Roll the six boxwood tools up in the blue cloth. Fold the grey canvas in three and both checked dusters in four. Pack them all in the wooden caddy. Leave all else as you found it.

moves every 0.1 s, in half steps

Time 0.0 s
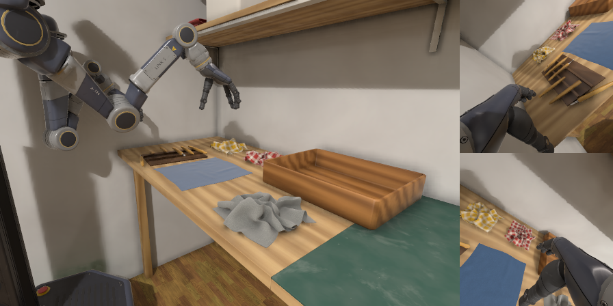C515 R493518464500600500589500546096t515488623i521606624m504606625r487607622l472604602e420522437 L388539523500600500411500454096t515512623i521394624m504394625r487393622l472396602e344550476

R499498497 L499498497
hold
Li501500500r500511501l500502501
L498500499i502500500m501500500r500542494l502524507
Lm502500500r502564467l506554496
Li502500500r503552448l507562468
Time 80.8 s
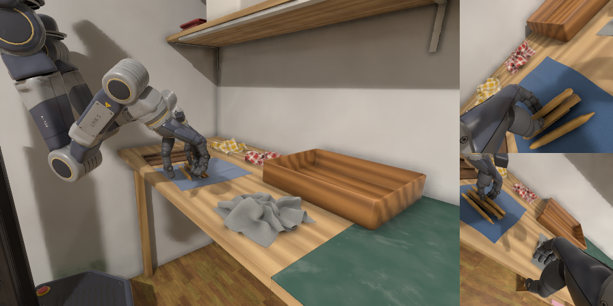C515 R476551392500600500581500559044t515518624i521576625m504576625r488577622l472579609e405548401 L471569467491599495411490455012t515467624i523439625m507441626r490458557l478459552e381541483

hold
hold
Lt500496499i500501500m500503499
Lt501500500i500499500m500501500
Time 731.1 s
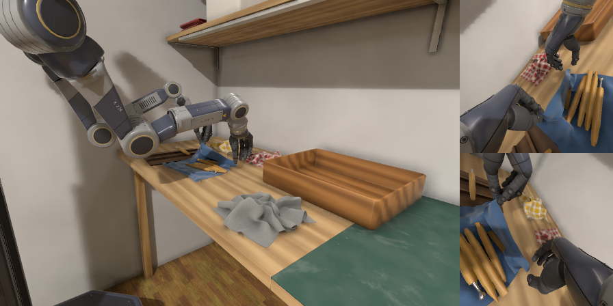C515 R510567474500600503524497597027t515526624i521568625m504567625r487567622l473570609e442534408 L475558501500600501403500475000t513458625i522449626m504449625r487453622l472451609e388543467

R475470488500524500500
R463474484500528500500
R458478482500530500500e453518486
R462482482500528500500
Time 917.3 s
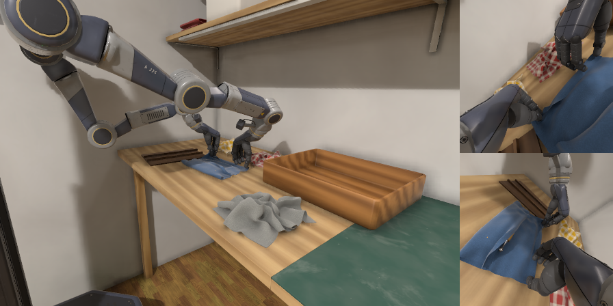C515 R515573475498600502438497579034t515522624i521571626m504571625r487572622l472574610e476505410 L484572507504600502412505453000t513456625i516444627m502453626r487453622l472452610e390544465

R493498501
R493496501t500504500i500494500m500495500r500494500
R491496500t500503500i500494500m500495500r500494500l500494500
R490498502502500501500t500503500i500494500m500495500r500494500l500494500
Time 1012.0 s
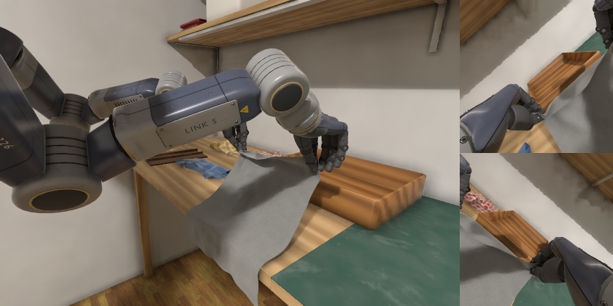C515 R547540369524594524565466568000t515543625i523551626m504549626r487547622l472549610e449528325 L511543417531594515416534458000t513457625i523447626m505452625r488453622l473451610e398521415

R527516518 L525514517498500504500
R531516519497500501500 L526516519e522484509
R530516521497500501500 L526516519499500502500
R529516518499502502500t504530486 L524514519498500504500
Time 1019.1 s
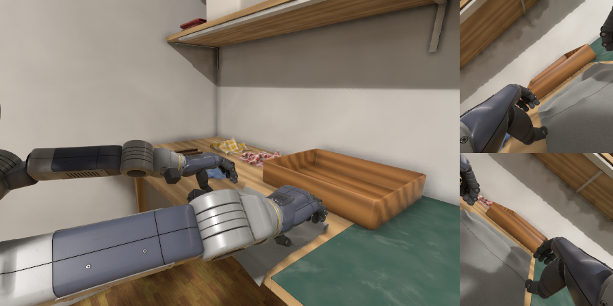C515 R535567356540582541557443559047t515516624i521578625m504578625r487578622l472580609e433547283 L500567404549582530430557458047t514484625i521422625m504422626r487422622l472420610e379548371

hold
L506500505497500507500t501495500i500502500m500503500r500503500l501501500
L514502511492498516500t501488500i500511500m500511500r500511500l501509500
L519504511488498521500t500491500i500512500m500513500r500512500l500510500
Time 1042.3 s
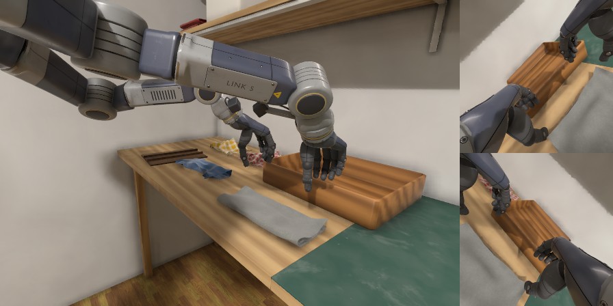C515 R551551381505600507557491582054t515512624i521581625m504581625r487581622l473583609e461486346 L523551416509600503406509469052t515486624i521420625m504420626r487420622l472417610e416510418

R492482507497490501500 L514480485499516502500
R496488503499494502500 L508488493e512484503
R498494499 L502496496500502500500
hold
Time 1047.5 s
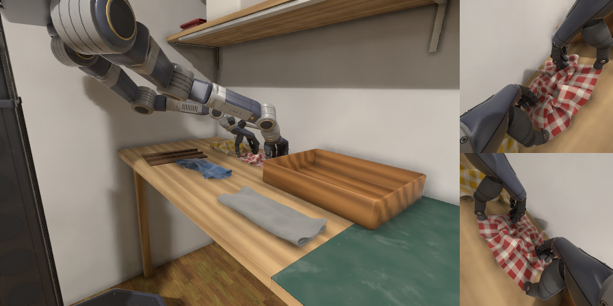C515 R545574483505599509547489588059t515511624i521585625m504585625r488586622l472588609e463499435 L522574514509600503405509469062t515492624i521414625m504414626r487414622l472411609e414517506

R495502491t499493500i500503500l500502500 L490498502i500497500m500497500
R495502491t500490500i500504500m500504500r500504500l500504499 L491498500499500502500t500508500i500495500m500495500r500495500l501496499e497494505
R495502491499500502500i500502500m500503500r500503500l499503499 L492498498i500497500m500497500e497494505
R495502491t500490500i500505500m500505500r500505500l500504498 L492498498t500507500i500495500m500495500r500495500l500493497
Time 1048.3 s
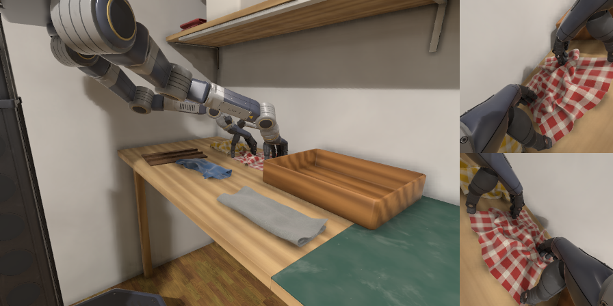C515 R544574481504600507547492588087t515493624i521595625m504595625r487596622l472595607e462499436 L518574515507600502405507469085t515504624i521403625m504403626r487403622l472403606e411517508

R497500492499500502500t500494499i500505500m500505500r500505500l500506497 L491498500t500504500l500497499
R497500492m500504500 L492498498t500505500i500496500m500495500r500495500l500496498
R497500492t500497499i500504500m500505500r500504500l499506497 L491498500i500497500l500497498
R495500491i500503500r500503500 L491498500501500503500t500504499i500496499m500495499r500495500l500496498
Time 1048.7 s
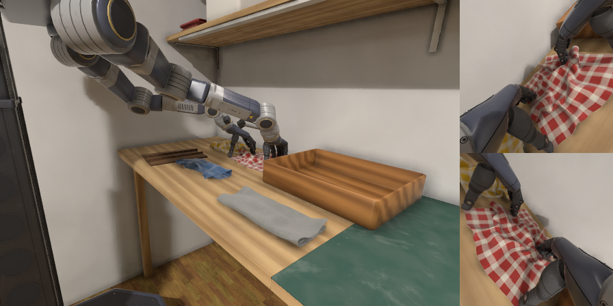C515 R544574479503600506547493588096t515488623i521600625m504600625r487601622l473598606e462499436 L516574516506600502405507469096t515509624i521398625m503398626r487397622l473401605e410517508

Re504494502 L492498498
R497498496t501500500 L495498497m501498500l499496498
R500498496500500500500t501502500
Rt501503501
Rt500505501
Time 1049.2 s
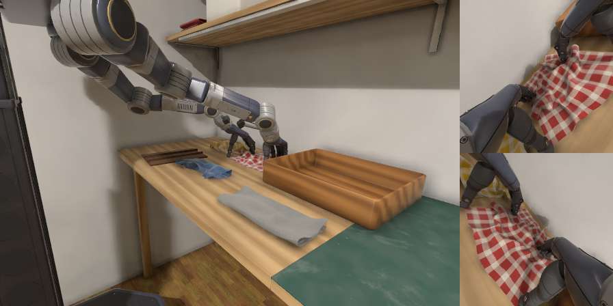C515 R543574479503600506547493588096t516489622i521602625m504602625r487602622l472600605e461498436 L515574516505600502405506469096t515511623i521396624m504395625r487395622l472397603e409517509

Rt500505502
Rt500506502 L497496496501500498500t500494501i500505501m500505500r500504500l500504502
L490488493502500496500
L489482490501500494500t500493501i500507501m500505500r500504500
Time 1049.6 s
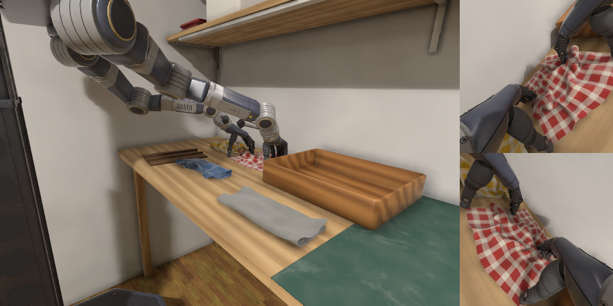C515 R543574479503600506547493588094t516493624i521602625m504602625r487602622l472600605e461498436 L515573515507600503405507469092t515507624i521400625m504399625r487398622l472400605e408518509

Rt500503500 L492480489501500494500t500498500i500502500m499500500r500505500
L495482493t500492501i500504501m500502500r500507500l500504502
L497484492501500498500t500498500i500502500m500502500r500501500l500498499
L498484495t500495500i500504500m500505500r500504500l501504502
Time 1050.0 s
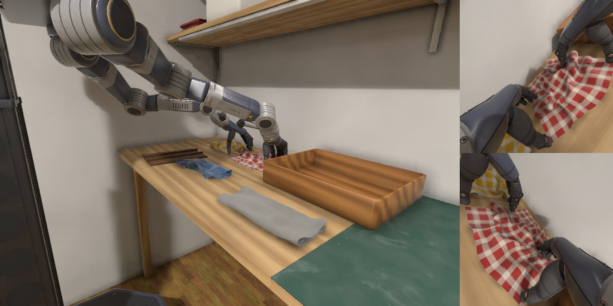C515 R543574479503600506547493588092t516495624i521602625m504602625r487602622l472600605e462498436 L514570514510599503406511469083t515500625i521404626m504401625r487404622l472402606e405519509

Rt499501500 L498490495501500498500m500505500r500504500l500501500
L498494495t500496500i500503500m500505500r500504500l500507503
L497496492501500498500t500496500i500504500m500505500r500504500
L497496492t500496500i500504500m500505500r500504500l500506502
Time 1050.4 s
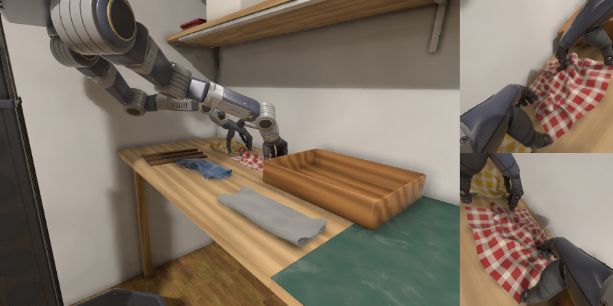C515 R543574479503600506547493588092t515495624i521602625m504602625r487602622l472600605e461498436 L513568513511599504406512469074t515497625i521408626m504407625r487407622l472409609e404519509

Lt500496500i500504500m500505500r500504500
R496498494504500497500t500505501i500499500r500494500l500496502 L499498493t500496500i500504500m500505500r500504500l500503500
R491494487512500495500t500508502i500496501m500498500 L497498492t500496500i500504500m500505500r500504500l500500499
R488492483517500493500t500503500i500495500m500495500r500496500 L497498492501502498500t500496500i500504500m500505500r500504500l499499499
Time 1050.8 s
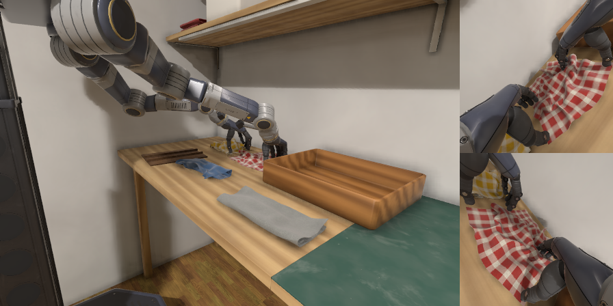C515 R543574478505599510547489588087t515499625i521600626m504601625r487597622l472597606e459499436 L513568512511599504406512469064t515492625i521413626m504414625r487413622l473417611e404520509

R490492484520500490500i500495500r500498500 L496498494t500496500i500504500m500505500r500505500l499497498e497498501
R494494486521500488500t500500499m500495500r500496500l500498501 L496500494502500496500t500496500i500504500m500505500r500505500l499503498e497498501
R493494488519500489500i500496500m500495500 Lt500496500i500504500m500505500r500505500l499492498
R495496488515500492500t500510501i500496501m500497500r500496500l500496502 L495502496502500496500t500496500i500505500m500505500r500505500
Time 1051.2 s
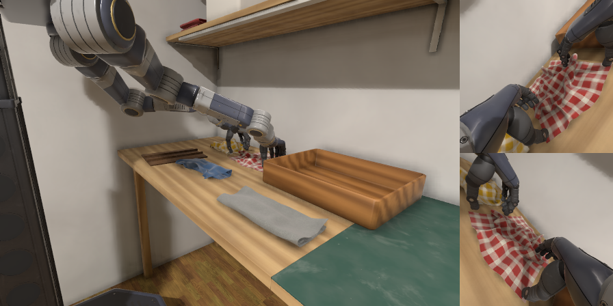C515 R541572476513596524545473585078t515502624i521595626m504595625r487593622l472595607e454502436 L513568511513599505406514470054t515488625i521418626m504420625r487419622l473418610e402520509

R496498489512500495500t501522500i499489501m500494500r500496500 L496504494500500496500t500496500i500505500m500505500r500505500
R495500491508500497500t502531497i499485500m500492500l500497501 L496506494500500496500t500496500i500505500m500505500r500505500
R495500493506500496500t501526496i500486500m500492500r500496500l500497501 L495506496502500496500t500496500i500506500m500505500r500506500
R497500492506500496500t499488500i501500499r500495500 L494508495502500496500t500496500i500506500m500505500r500506500
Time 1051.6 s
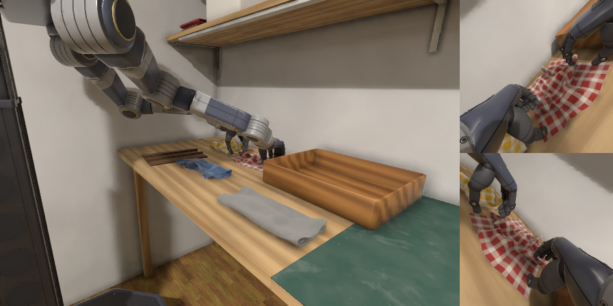C515 R541572474516594530544466583039t516530623i520580626m504587625r487589622l472591609e452505435 L512569510517598505406517470043t515483625i521424626m504426625r487425622l472410609e400522508

R497500492l500497501 L493510497t500496500i500506500m500505500r500506500
R496500494t499482502i500503499m500497500r500495500l500495500 L493512497t500496500i500506500m500505500r500506500
R495500496499498502500 L495514496501500503500t500496500i500505500m500504500
R496504494496500503500t500501500i499500500m501500500r500494500l500495500 L497514496499500506500t500496500
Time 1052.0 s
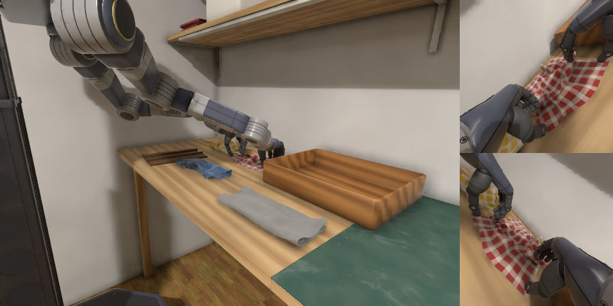C515 R540572473517593532544464582056t515513625i521583625m504584625r487584622l472586609e452505435 L511572510517598506406518470033t515479625i521431626m504431625r487432622l472410609e399524507

R498506495491500505500t501508499i500496500m500498500r500495500l500495500 L499512497497500510500t500496500
R500506496488500507500t501517497i500491499m500496499r500495500l500495500 L503508499497500512500t500498500i500498500m500498500r500497500l500519500
R501506498488500507500t502526494i500485498m500492498l500496500e513484506 L506504501496500509500
R500504500486500506500t502523494i500486498m500491498r500496500l500496500 L506500501497500507500t500503500i500495500m500495500r500495500l500512499
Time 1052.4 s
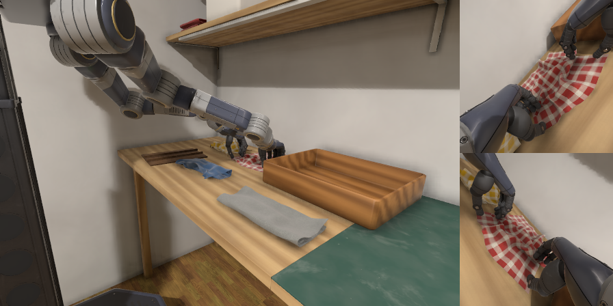C515 R540573473512596524545474585032t516529622i521574624m504579624r487578622l472580609e453503436 L511574510510599503405510469029t515475625i521432626m504431625r487431622l472425610e403521508

R498502499483500507500t499487502i500503501m500498501r500500499l500499500 L504500500
R500500500484500510500l500501500 L504498500501500503500t500506500i500495500m500495500r500496500l500495500
R500502500485500508500r500501500 L504498500t500506500
Rl500501500
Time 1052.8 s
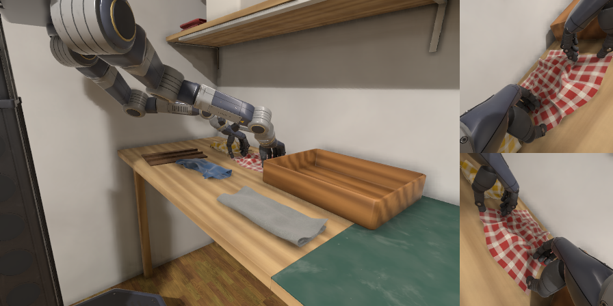C515 R540574472506599511546487588041t515521624i521576625m504577625r487577621l472579609e456500437 L512575511507600503405507469039t515480625i521427626m504426625r487426622l472424609e405520508

Rt500495501 Lt500501500
Rt500495501
R499498497
hold
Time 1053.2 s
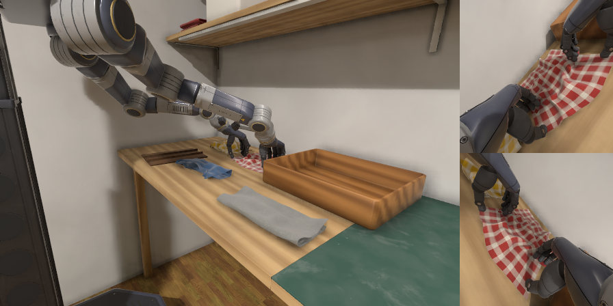C515 R540574472506599510547488588046t515516625i521577625m504577625r487577622l472579609e456500437 L512575511507600503405507469040t515481625i521426626m504426625r487426622l472423609e405520508

hold
R500504500494500504500 L499500497499500502500t500501500i500498500m500498500r500497500l500498500
R502506501490500506500t500503500i500496500m500496500r500496500l500496500 L499500497498500504500t500495500i500505500m500504500r500505500l500505500
R503506504491500505500t500505500i500495500m500495500r500495500l500495500 L503502499498500504500t500494500i500506500m500505500
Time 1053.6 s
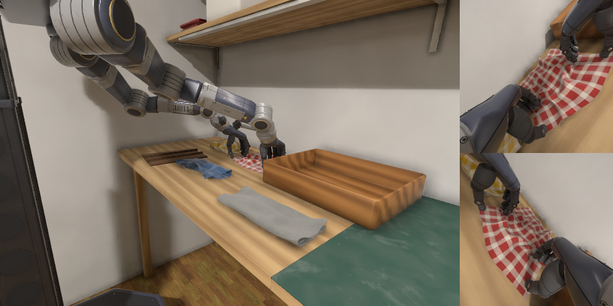C515 R540574473503600506547493588045t515516625i521576625m504576625r487576622l472579609e457499437 L512575510506600502405506469040t515481624i521426626m504426625r487425622l472423609e406520508

R503504504i500495500m500495500r500495500l500495500 L504502502
R503504504t500505500i500495500m500495500r500495500l500495500 L504500502t500495500i500506500m500505500r500506500l500505500
R502502505t500505500i500495500m500495500r500495500l500495500 L504500500t500496500i500506500m500505500r500506500l500505500
R502502505503500499500t500505500i500495500m500495500r500495500l500495500 L506500501t500495500i500506500m500505500r500506500l500505500
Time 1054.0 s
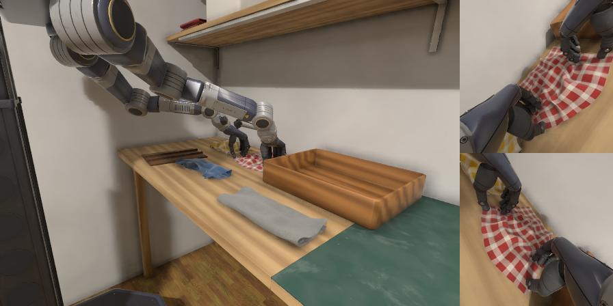C515 R540574474502600504547495588033t515521625i521568625m504569625r488569622l472571609e458499437 L513575511505600502405505469025t515474625i521435626m504433625r487435622l472431609e407519508

R503502504t500505500i500495500m500495500r500495500l500495500 L506500501501500498500t500495500i500507500m500505500r500506499l500505500
R503504504503500499500t500506500i500495500m500495500r500495500l500495500 L504500500t500495500i500506500m500505500r500506500l500505500
R503504504504500497500t500506500i500495500m500495500r500495500l500495500 L504500500501500498500t500495500i500507500m500505500r500506500l500505500
R503504504t500506500i500495500m500495500r500495500l500495500 L506500501502500496500t500495500i500507500m500505500r500505500l501505500
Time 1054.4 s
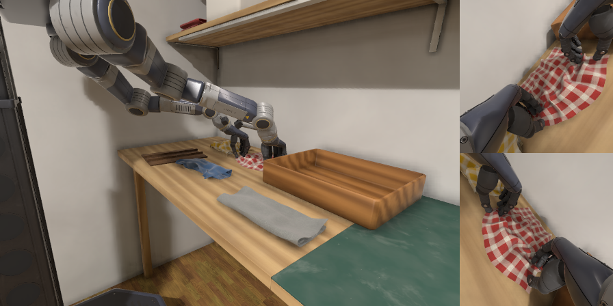C515 R541574475503600505547494588023t515525625i521563625m504563625r488563622l472566609e459499436 L514575511506600502405506469014t515469625i521442626m504439625r487441622l472437609e408519508

R503504504504500497500t500506500i500495500m500495500r500495500l500495500 L506500501t500494500i500507500m500505500r500506500l501505500
R502504505t501506500i500495500m500495500r500495500l500495500 L504500500t500494500i500508499m500505500r500506500l500505500
R502504505503500499500t500506500i500494500m500495500r500495500l500495500 L504500500t500494500i500508498m500505500r500506500l500505500
R503504504t501507500i500494500m500495500r500494500l500495500 L506500501t500494499m500505500r500506500l500505500
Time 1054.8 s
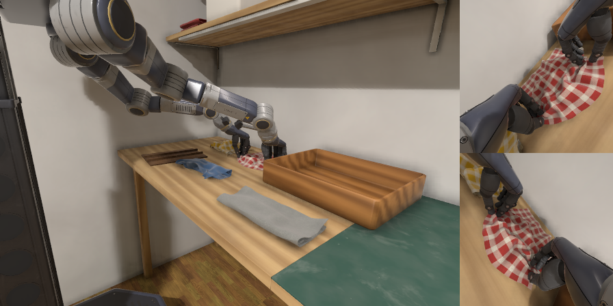C515 R542574476504600507547492588010t515532625i521556626m504557625r487556622l472559609e459499436 L516575512507600503405507469002t515465626i522450626m504445626r487449622l472443609e409519508

R503504504t500507500i500494500m500495500r500494500l500495500 L506500501m500505500r500505500l500505500
R503504504t500507499i500493499m500495500r500494500l500495500 L504502500t500496499m500505500l500505500
R501504503t500507499i500493498m500494499r500494500l500495500 L503502499i499502499m500506500l500505500
R501504503t500507499m500494499l500494500 Lt500494498i499503499m500501499
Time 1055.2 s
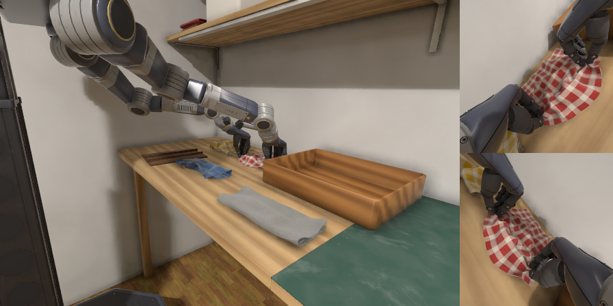C515 R542574477504600507547492588000t514536625i521551626m504551626r487549622l472553609e460500436 L517574512507600503405508469000t514466626i521451625m504450626r487453622l472450609e410518508

Rt501507498m500498499 Lt502483495i499508497m500503498
Rt502518494i499490497m500496498 Lt503473490i499512495m500504497
R499504497t504528488i498484494m501493496 Lt504466485i498517492m500506496
Rt504531486i498482493m501492496
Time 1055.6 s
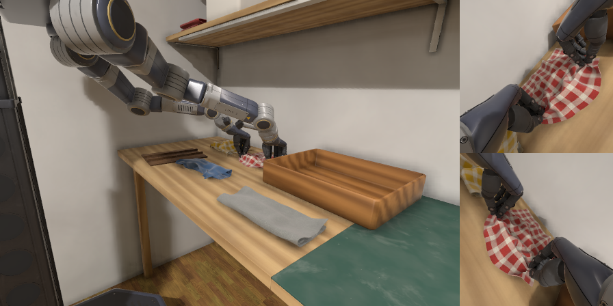C515 R542574478504600507547492588000t514539625i522551626m504550625r487547622l472549609e460500436 L517575512507600502405507469000t513459624i523452625m504451624r487453622l472451609e410518508

Li495516493m501506497
Lt506472487i497517492
Ri499483492
hold
Rm500491496
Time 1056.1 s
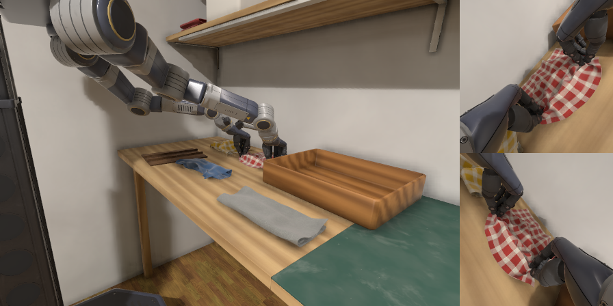C515 R542575478504600507547492588000t512540624i520551626m504551625r487547622l472549609e460500436 L517575512507600503405507469000t512458624i521451625m505452624r487453622l472451609e410518508

hold
R499500497 L499496497
R497494496 L497490496
R495486496 L496484498
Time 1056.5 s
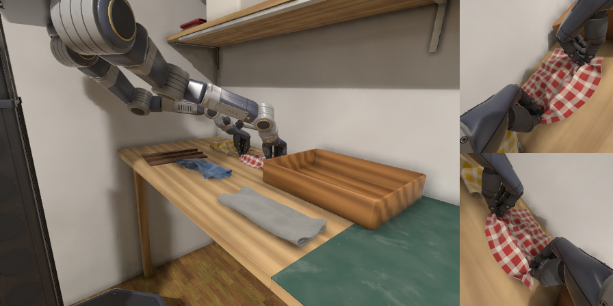C515 R542574477504600507547492588000t512540624i520551626m503550625r487547622l472549609e459499436 L517574512507600502405507469000t512458624i522451625m505452624r487453622l472451609e410518508

R494478495e497486505 L495480497
R495478493 L494478495
R496482494 L494480495
R498488495 L495486497
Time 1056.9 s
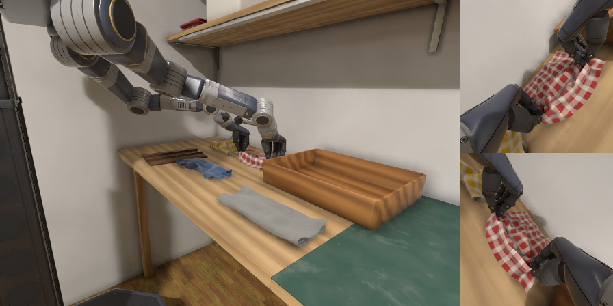C515 R541570476504600507547492588000t512542624i520551626m503546624r487547622l472549609e458497437 L516570512507600503405507469000t512458624i522451625m505452624r487453622l472451609e408518509

hold
R498498499
hold
R499498497
hold
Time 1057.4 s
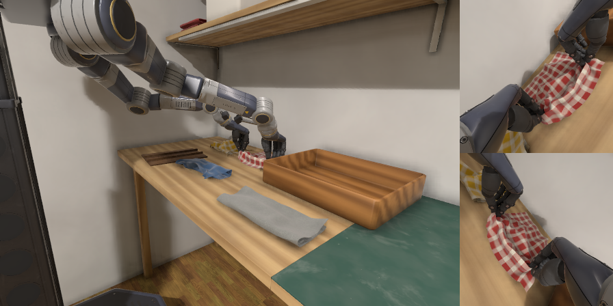C515 R541570477504600507547492588000t512542624i520551626m503547624r487547622l472549609e457497437 L515569512507600502405507469000t512458624i522451625m505452624r487453622l472451609e408517509

R496486494503502499500 L495488497501498498500
R494474490505506498500 L487474498501496494500
R489462486506508496500 L481462498502496492500e476500508
R488456483506510496500 L479456498503496493500e475498510
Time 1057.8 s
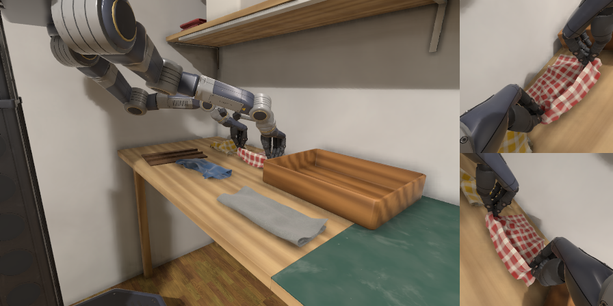C515 R541566475506599509549489586000t512542624i520551626m503547624r487547622l472549609e453495439 L514566512510599503406510467000t512458624i522451625m505452624r487453622l472451609e405518510

R488452483508510497500 L477452498504496491500e476500508
R488452483509510495500 L478452496503494490500e475502506
R488454483507508495500 L480454495503496493500
R488456483507508495500e473476505 L481454493503496493500
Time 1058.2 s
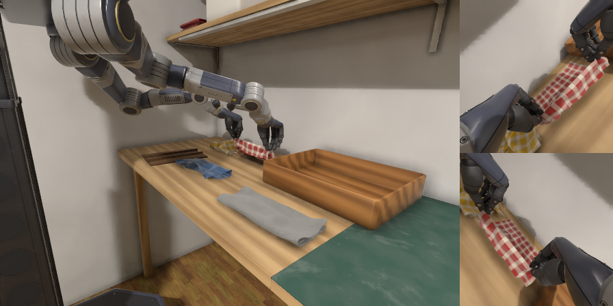C515 R538554472511598515555481581000t512542624i520551626m503547624r487547622l472549609e446491440 L509554511517598506408518465000t512458624i522451625m505452624r487453622l472451609e399518511

R487456480507508495500 L479454492504496491500
R487454480507508495500 L478454494504496491500
R487454480507506495500 L478454494503496493500
R490454480507506495500 L480454495503496493500
